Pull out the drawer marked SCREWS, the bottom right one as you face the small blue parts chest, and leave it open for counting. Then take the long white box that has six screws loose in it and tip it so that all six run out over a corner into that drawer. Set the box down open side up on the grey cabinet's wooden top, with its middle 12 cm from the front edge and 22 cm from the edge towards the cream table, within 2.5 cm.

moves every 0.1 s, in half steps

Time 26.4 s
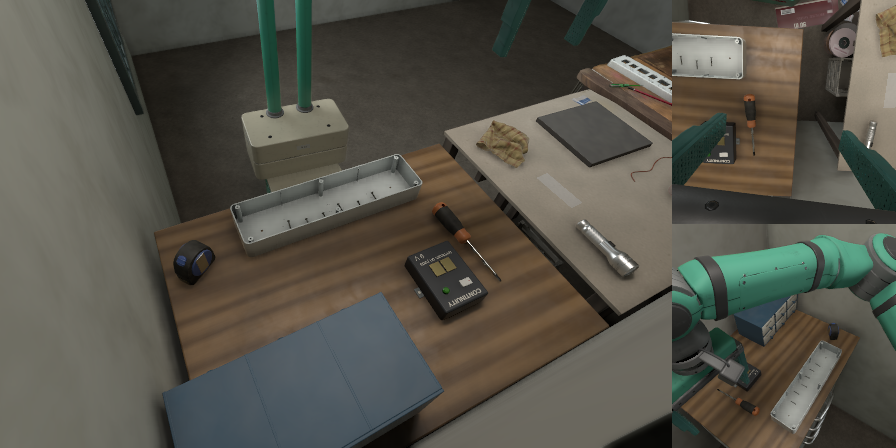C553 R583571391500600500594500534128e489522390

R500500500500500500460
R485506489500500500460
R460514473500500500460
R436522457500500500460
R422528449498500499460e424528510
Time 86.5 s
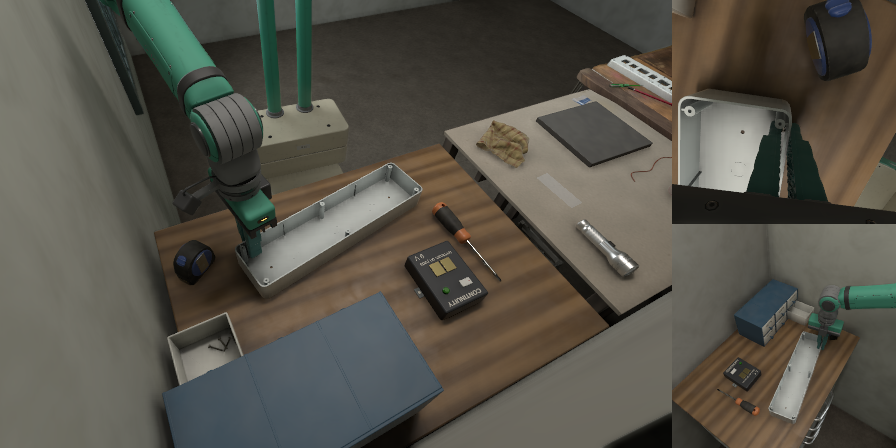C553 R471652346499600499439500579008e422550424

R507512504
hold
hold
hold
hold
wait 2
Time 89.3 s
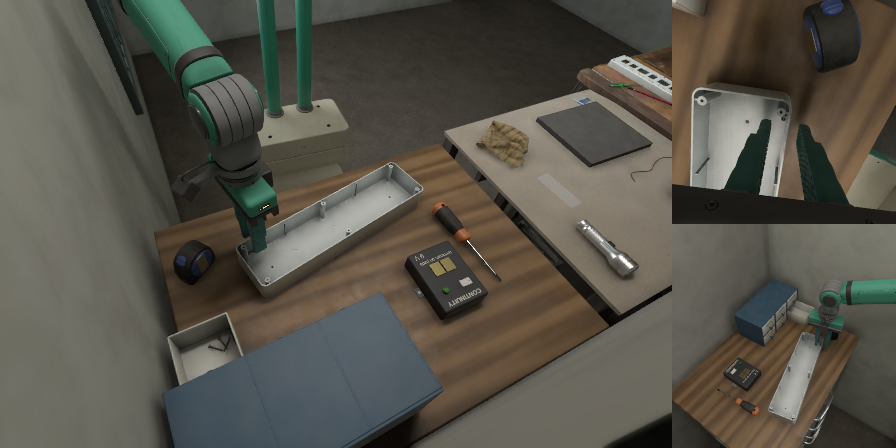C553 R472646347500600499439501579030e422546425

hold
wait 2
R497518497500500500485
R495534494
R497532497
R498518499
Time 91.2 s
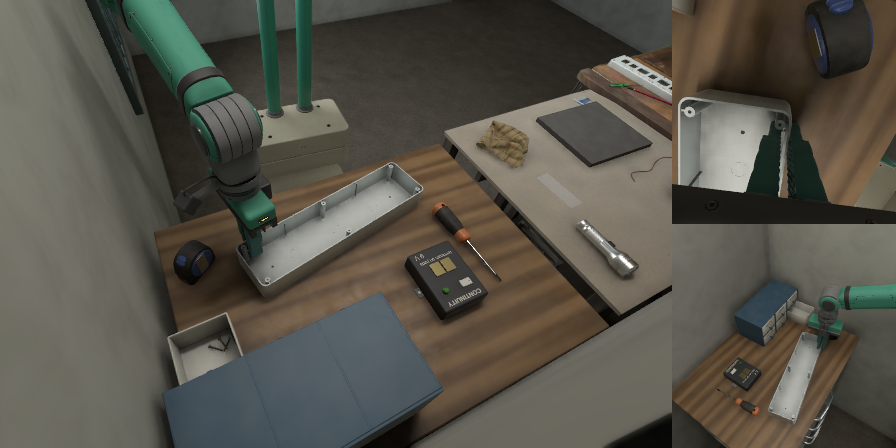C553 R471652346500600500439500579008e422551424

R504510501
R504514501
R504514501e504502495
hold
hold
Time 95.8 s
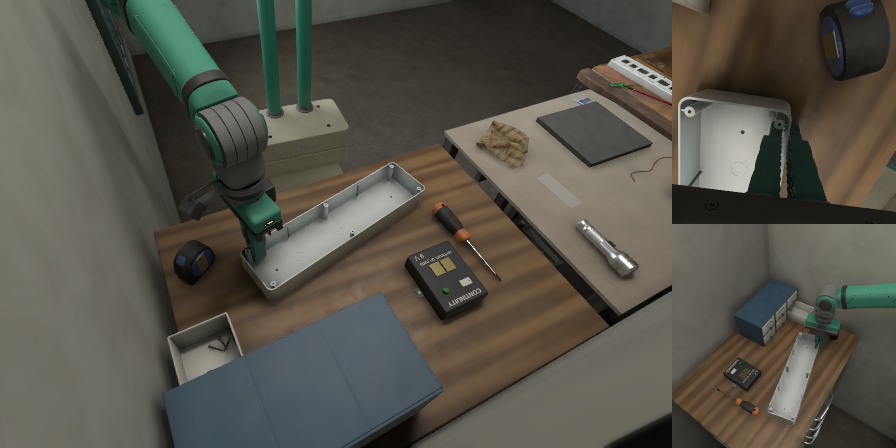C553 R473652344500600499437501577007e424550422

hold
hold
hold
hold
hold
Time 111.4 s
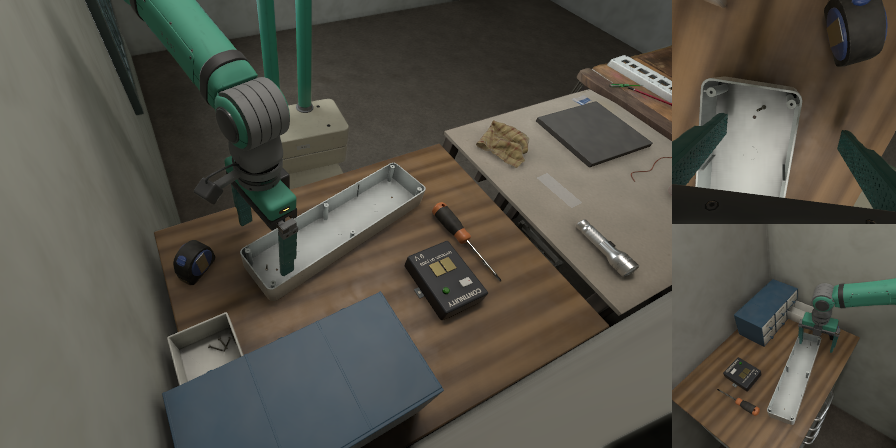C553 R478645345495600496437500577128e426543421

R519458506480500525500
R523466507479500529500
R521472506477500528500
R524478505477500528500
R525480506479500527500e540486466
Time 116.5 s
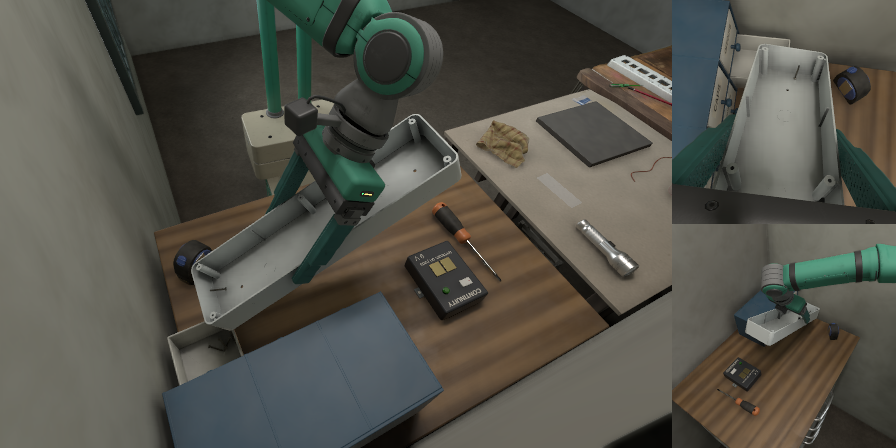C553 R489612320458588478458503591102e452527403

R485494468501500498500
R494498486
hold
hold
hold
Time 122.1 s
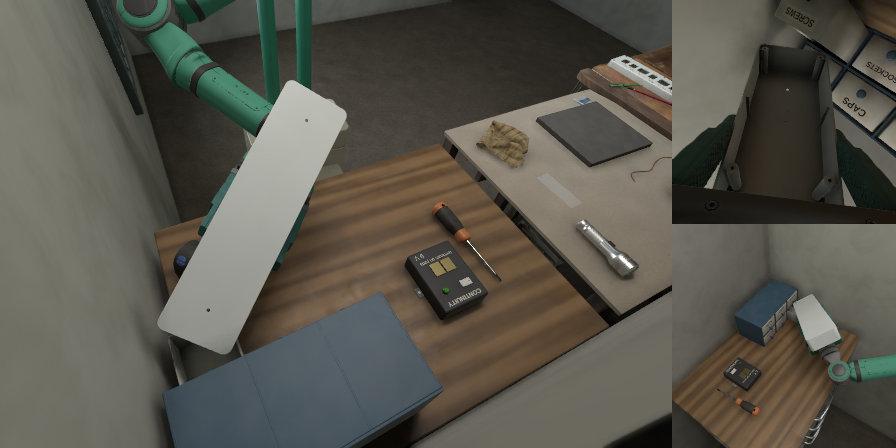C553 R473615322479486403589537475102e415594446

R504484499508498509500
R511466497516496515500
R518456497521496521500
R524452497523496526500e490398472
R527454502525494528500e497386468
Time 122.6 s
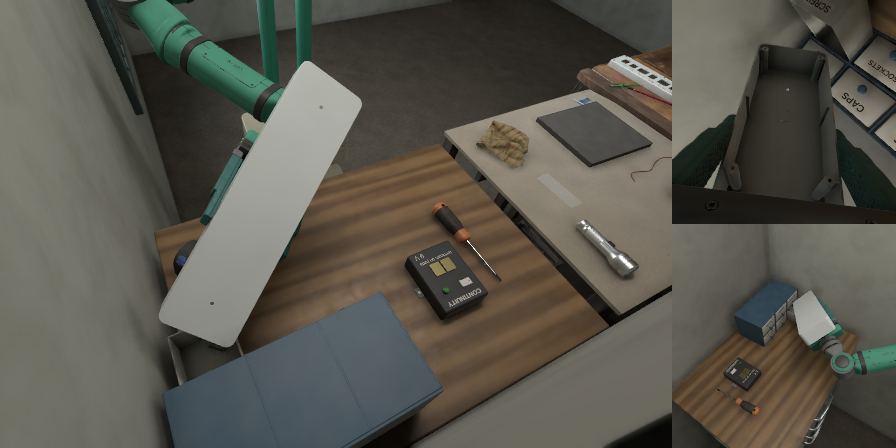C553 R477607322482497402583554484102e412578442

R530456505525494528500e503386470
R529464507525494527500e511390472
R531468507525494527500e517392472
R532472512525496527500e523394472
R533476514525496527500e531396474
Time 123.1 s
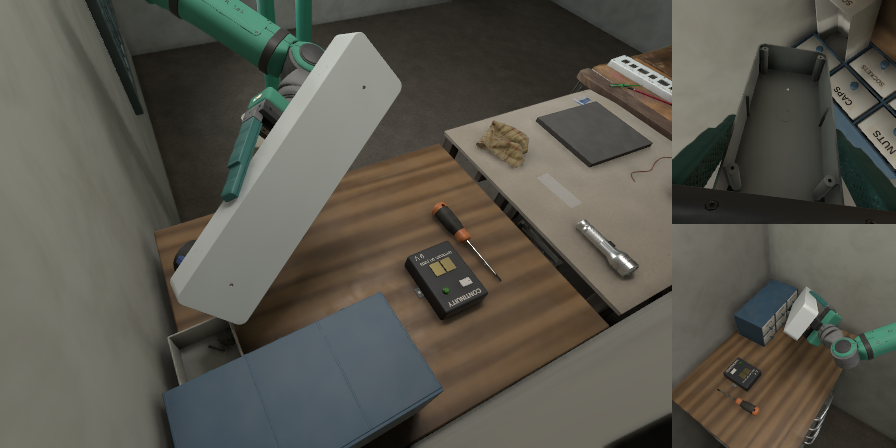C553 R485598324486517402566575503102e416548434

R535480517525494528500e535400475
R535486521525494528500e539410476
R535490523525496527500e531444480
R537494524525496527500e520478481
R536500526525494527500e522488477
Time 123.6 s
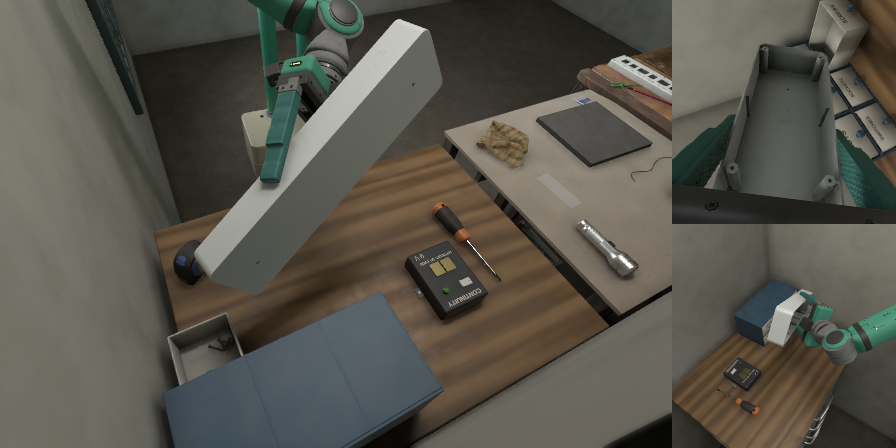C553 R494595330483535408544586525102e424530428

R538504526525494527500e525492472
R537508530525494527500e529494467
R536512532525496527500e532502464
R536516534525496527500e536506459
R536520534525494527500e545492457
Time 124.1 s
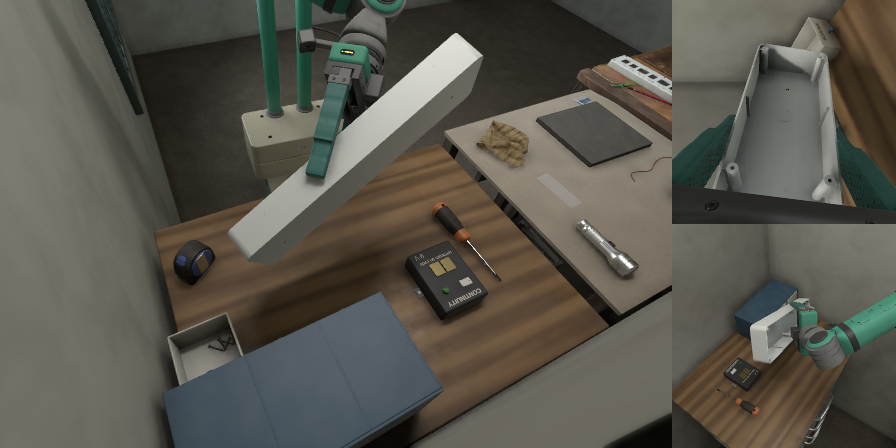C553 R504598338476551418520586547102e432529419

R533522535525494527500
R533524537525496527500
R533530537527496527500
R533534537527496527500
R530536538525496527500
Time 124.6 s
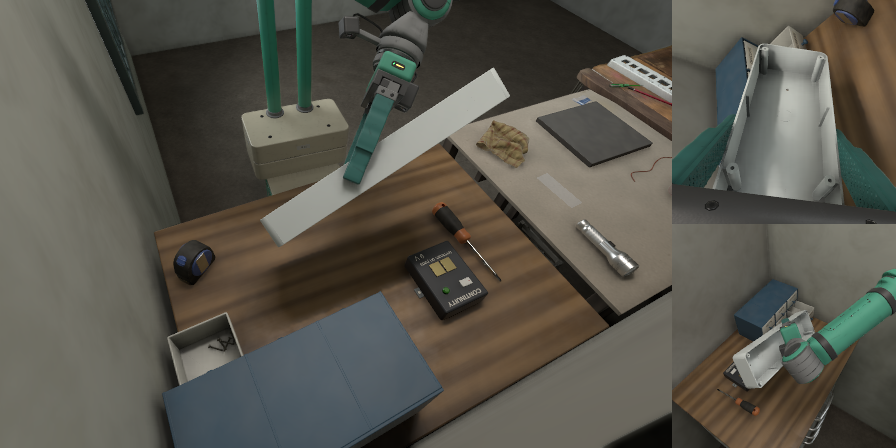C553 R512605347465562430496574567102e449524407

R527538542525494527500
R525540541525494527500
R523542541525496527500e575504460
R523544541525496527500e585496463
R521546540527494527500e580506466
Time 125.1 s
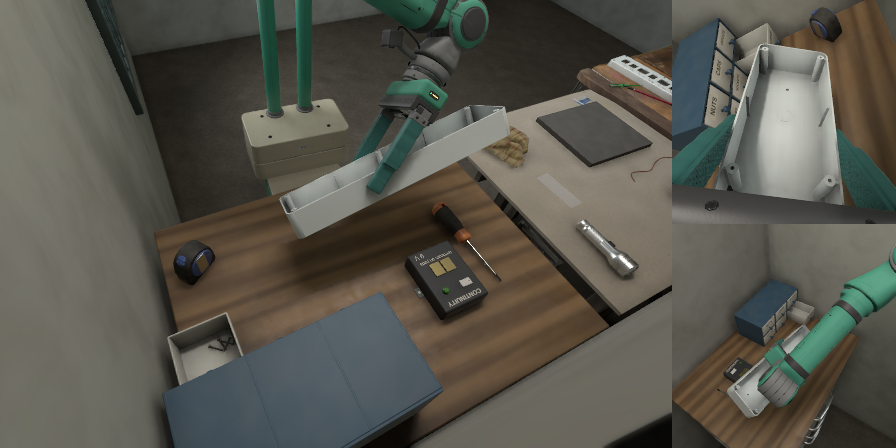C553 R519616358451566443476553581102e468525395

R519548539527494527500e571524465
R515548538525496527500e569536467
R515550538525496527500e566542470
R512552537525494527500e577528475
R510552536525494527500e583516482
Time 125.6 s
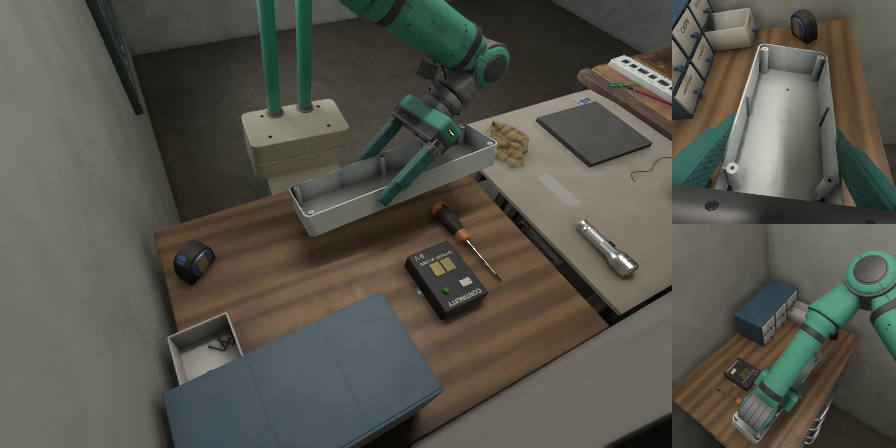C553 R523630368436563456461523589102e488533387

R508550534526496525500e574526483
R505550531523498522500e557540486
R504548526518498516500e554530489
R504542516510498509500e549512496
R503538509e532512497
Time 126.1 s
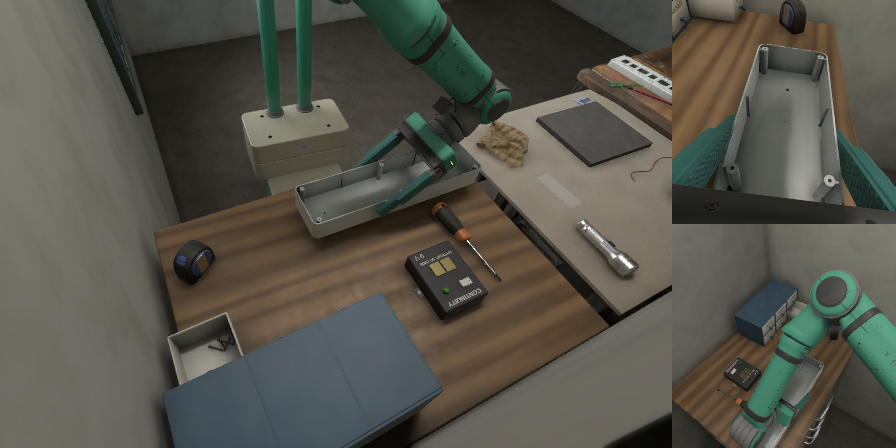C553 R524643376426557464457500590102e506540383

R501534504e514518496
R502528501
R500516500
hold
hold
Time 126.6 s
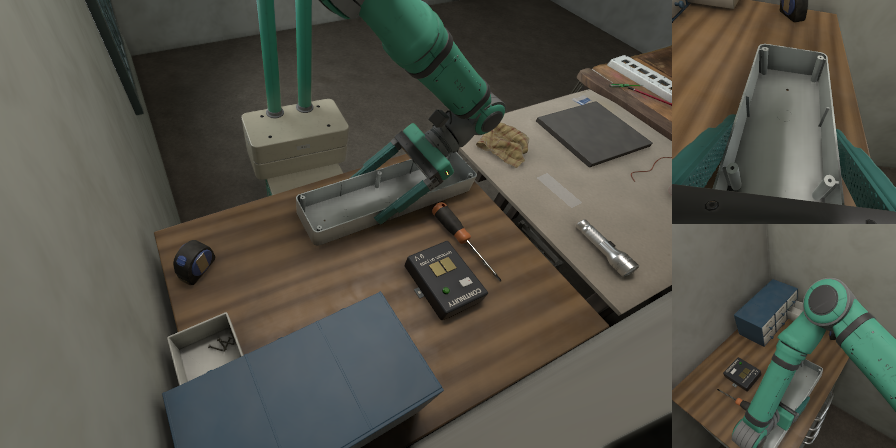C553 R525649376426557464457500590102e508544383

hold
R500500500500500500522
hold
hold
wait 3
R500492500
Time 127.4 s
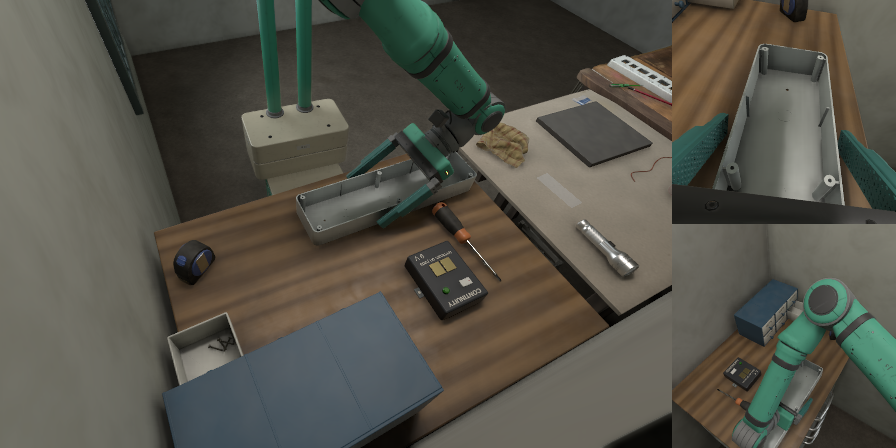C553 R525649376426557464457500590124e508544383

R500480500
R500462500
R500448500
R500434500
R500426500e486436517
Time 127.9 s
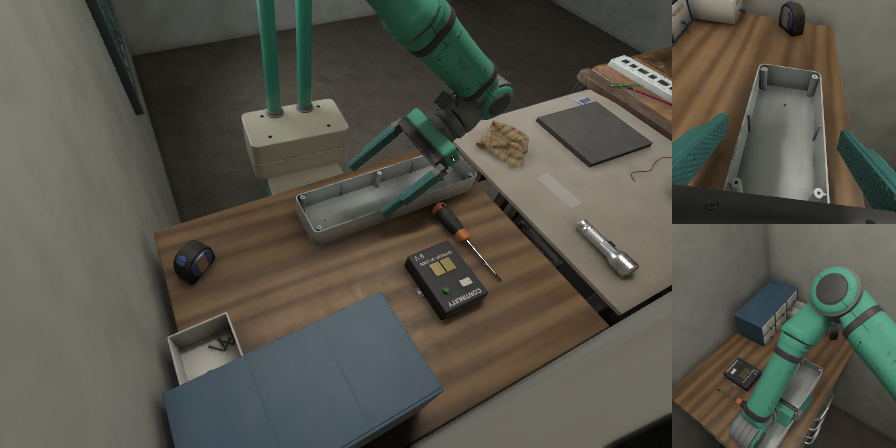C553 R525638376426557464457500590124e505535384

R500426500e488434517
R500434500
R500454500
hold
R498496499
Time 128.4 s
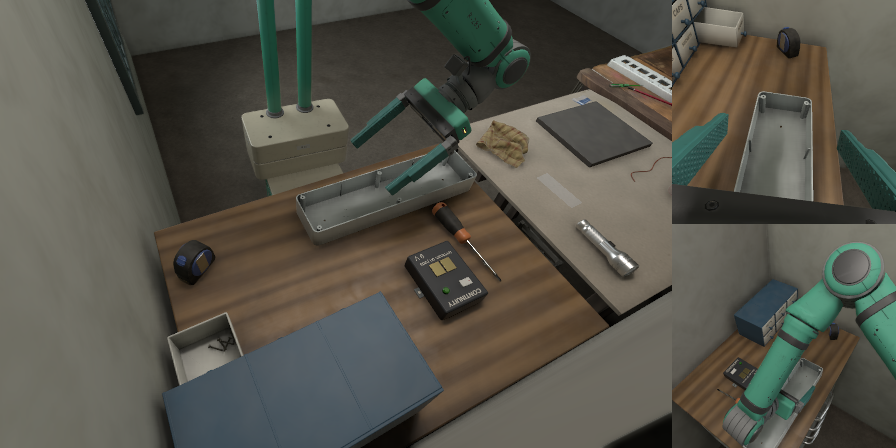C553 R525624376426557464456500590124e502524388

hold
hold
R484490478501500498500
R465482456504500495500
R448474438504500493500e428460524
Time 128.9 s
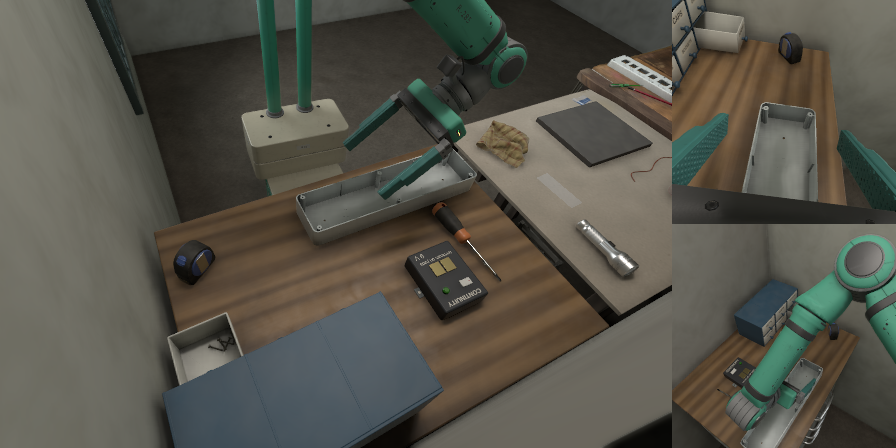C553 R520622370427559465457500590124e497521389

R442474430505498491500e418462529
R437472424503498490500e400488526
R434474421503500490500e402500526
R434476421503500490500e414496528
R434478421503500490500e415512526
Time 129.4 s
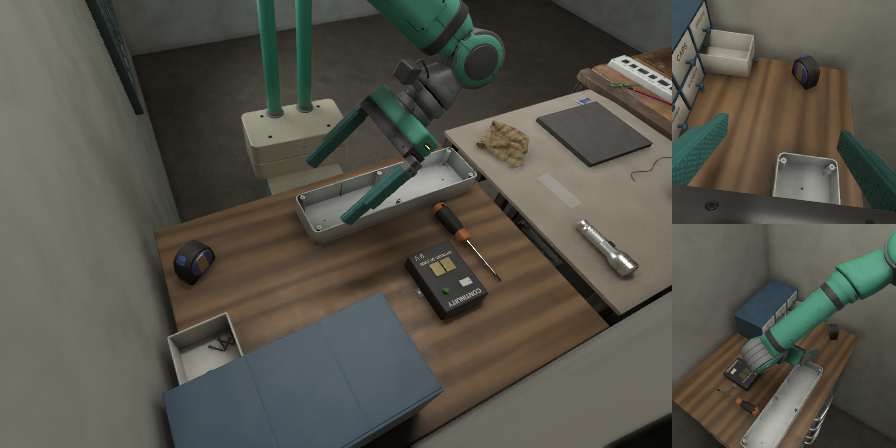C553 R502615350433567468457500590124e473517397

R434482421505500491500e422518524
R432486421505500491500e434516524
R435486419503498490500e437530521
R432488421503498490500e442534518
R434492421503498490500e460524515
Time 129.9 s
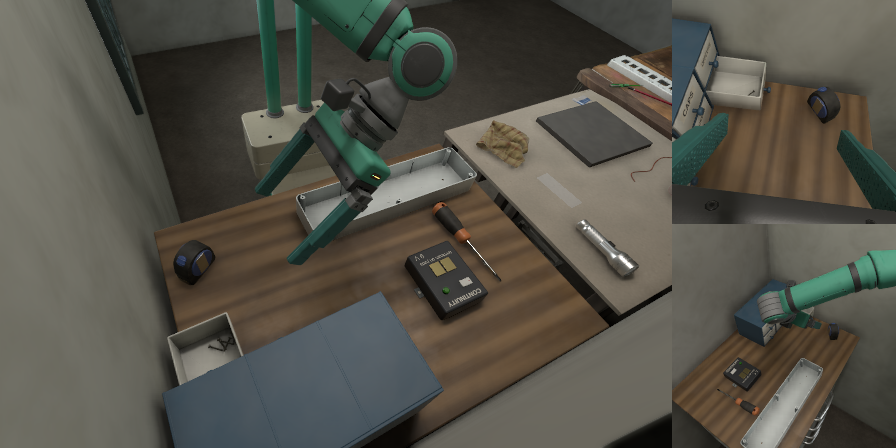C553 R484611329439574471457499590124e455523402

R434494421502500492500e474516509
R435498419503500490500e482518505
R437500420503498490500e487522500
R438502422503498490500e493524496
R441504427502500492500e498526493
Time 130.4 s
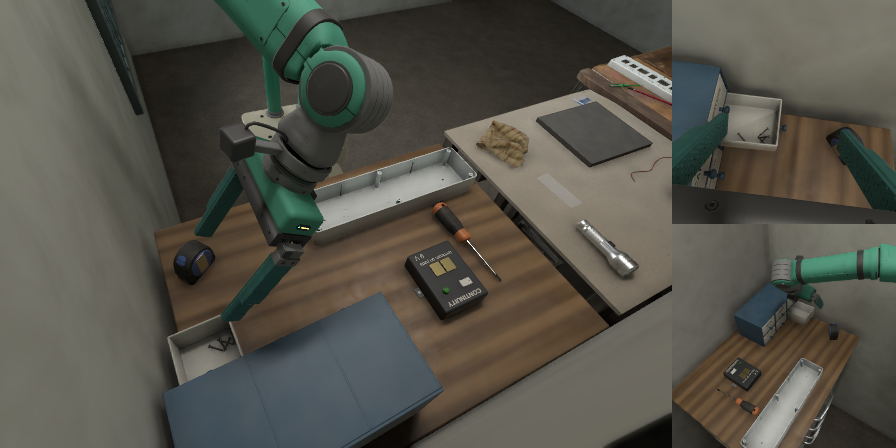C553 R466611308446580475457499590124e451529403

R452506439500500494500e503524490
R466506454499500496500
R485502474
R497502491501498498500
hold
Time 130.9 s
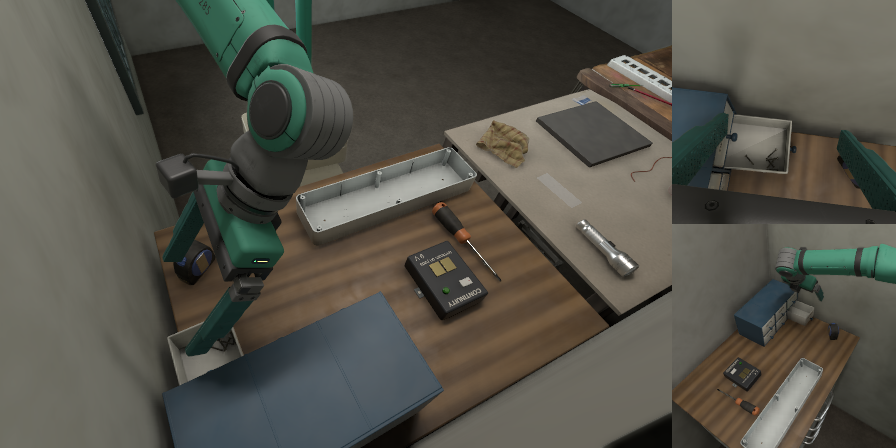C553 R460612300449582475457500590124e452533401

hold
hold
R502500501
R504500501
hold
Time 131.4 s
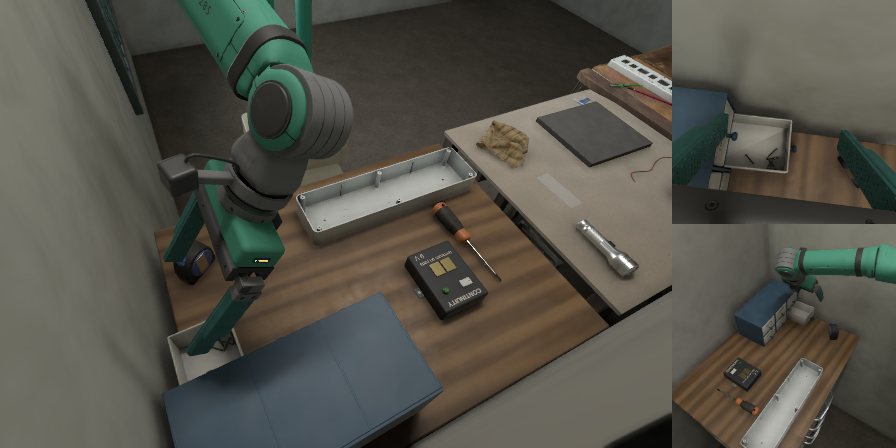C553 R460612300449582475456500590124e451533401

hold
hold
hold
hold
hold
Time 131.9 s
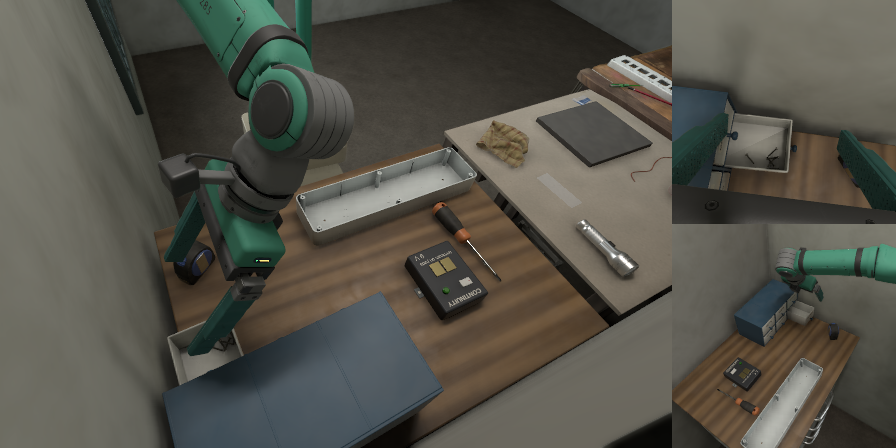C553 R460612300449582475456500590124e451533401

hold
hold
hold
hold
hold
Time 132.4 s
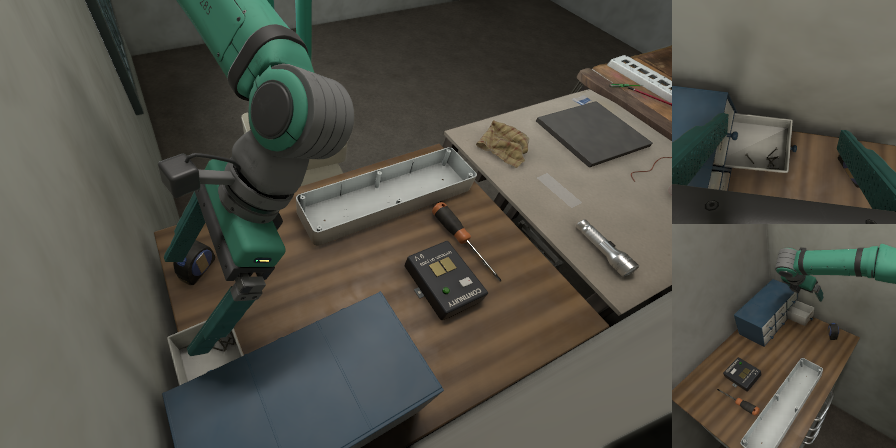C553 R460612300449582475456500590124e451533401

done
